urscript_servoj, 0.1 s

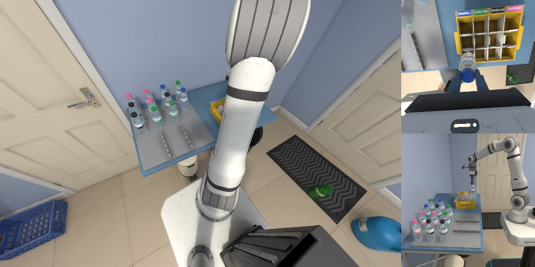R joints 44 13 102 1 64 -41, 407 -335 273, 2 -1 -100, -6 -100 1, 30. Torso joints 529. Base. Camera -12 112 692, 52 -30 -80, -50 -86 0
servoj([0.7732, 0.2274, 1.7852, 0.0102, 1.1095, -0.7156])
rq_move(184)
set_torso([0.529])
set_base([0.000, 0.000, 0.0000])

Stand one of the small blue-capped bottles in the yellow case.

servoj([0.7736, 0.2357, 1.8091, 0.0104, 1.0769, -0.7163])
rq_move(212)
